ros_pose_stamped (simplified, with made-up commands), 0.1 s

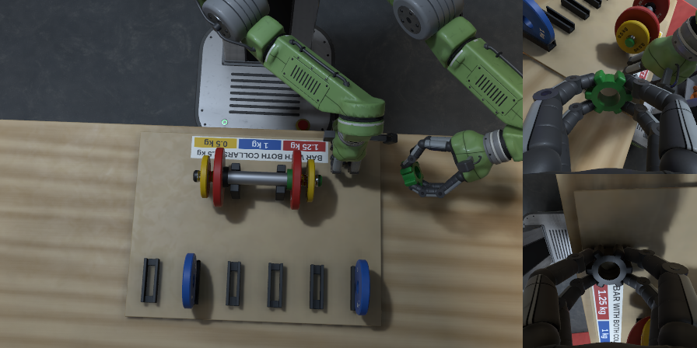R 405 180 31, -1 0 -100, 100 1 -1, 31, tips 18 -25 146, 18 23 146, -18 24 146, -18 -25 146. L 472 305 148, 17 -77 -62, -86 -42 28, 27, tips 18 21 146, 18 -22 146, -18 -25 146, -18 21 146. Base. Camera 768 19 1327, -23 -1 -97, -4 100 0
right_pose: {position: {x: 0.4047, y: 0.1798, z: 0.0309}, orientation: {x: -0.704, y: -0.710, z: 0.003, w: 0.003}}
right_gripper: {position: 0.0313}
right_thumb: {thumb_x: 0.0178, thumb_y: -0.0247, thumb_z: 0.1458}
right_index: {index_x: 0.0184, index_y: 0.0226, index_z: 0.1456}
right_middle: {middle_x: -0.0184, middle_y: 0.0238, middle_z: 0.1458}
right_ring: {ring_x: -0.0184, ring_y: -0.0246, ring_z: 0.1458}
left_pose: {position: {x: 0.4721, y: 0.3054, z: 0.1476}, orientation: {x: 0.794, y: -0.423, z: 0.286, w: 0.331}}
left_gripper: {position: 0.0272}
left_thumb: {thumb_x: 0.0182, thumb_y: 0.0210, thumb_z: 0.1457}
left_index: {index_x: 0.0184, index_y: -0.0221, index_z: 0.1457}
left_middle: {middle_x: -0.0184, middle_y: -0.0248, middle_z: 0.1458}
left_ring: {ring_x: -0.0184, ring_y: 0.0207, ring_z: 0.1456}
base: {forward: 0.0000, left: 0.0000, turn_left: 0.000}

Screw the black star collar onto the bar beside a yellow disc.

right_pose: {position: {x: 0.4046, y: 0.1797, z: 0.0312}, orientation: {x: -0.704, y: -0.710, z: 0.003, w: 0.003}}
right_gripper: {position: 0.0136}
right_thumb: {thumb_x: 0.0188, thumb_y: 0.0031, thumb_z: 0.1339}
right_index: {index_x: 0.0184, index_y: -0.0161, index_z: 0.1257}
right_middle: {middle_x: -0.0184, middle_y: -0.0159, middle_z: 0.1259}
right_ring: {ring_x: -0.0184, ring_y: 0.0153, ring_z: 0.1259}
left_pose: {position: {x: 0.4719, y: 0.3053, z: 0.1480}, orientation: {x: 0.793, y: -0.423, z: 0.286, w: 0.331}}
left_gripper: {position: 0.0124}
left_thumb: {thumb_x: 0.0192, thumb_y: -0.0080, thumb_z: 0.1317}
left_index: {index_x: 0.0164, index_y: 0.0199, index_z: 0.1217}
left_middle: {middle_x: -0.0204, middle_y: 0.0172, middle_z: 0.1238}
left_ring: {ring_x: -0.0204, ring_y: -0.0193, ring_z: 0.1226}
